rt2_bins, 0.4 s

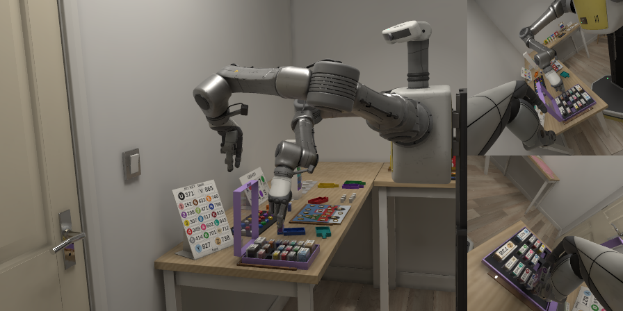R 481 113 105, 14 -10 -99, -5 99 -11, 17, tips 15 28 134, 16 74 135, 7 48 68, -12 46 60. L 526 389 348, 1 0 -100, -8 100 0, 24, tips 14 -23 134, 17 -78 135, 7 -47 80, -11 -43 71. Base. Camera -31 1755 609, 37 -91 -16, -93 -37 -6

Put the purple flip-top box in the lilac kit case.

0 129 197 118 123 118 113 250 128 128 128 128 128 128 128 128 128 128 128 128 127 129 128 128 128 128 195 128 128 128 128 128 128 128 128 128 128 128 128 128 128 128
